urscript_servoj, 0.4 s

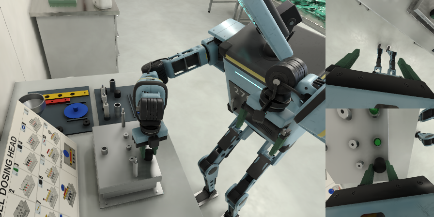R joints 100 15 -66 80 70 -104 159, 560 -65 916, 0 1 -100, -98 17 0, 32. L joints 142 45 -81 122 120 -102 82, 361 176 1122, -1 0 -100, 0 -100 0, 110. Torso joints 406. Base. Camera 882 387 1612, -48 -59 -65, -82 57 8
servoj([1.7421, 0.2592, -1.1568, 1.4001, 1.2237, -1.8233, 2.7806]) # right
rq_move(180) # right
servoj([2.4801, 0.7821, -1.4199, 2.1259, 2.1010, -1.7840, 1.4276]) # left
rq_move(0) # left
set_torso([0.406])
set_base([0.000, 0.000, 0.0000])

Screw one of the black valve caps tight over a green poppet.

servoj([1.7387, 0.2570, -1.1535, 1.3998, 1.2180, -1.8256, 2.8878]) # right
rq_move(201) # right
servoj([2.4793, 0.7814, -1.4206, 2.1261, 2.1001, -1.7833, 1.4279]) # left
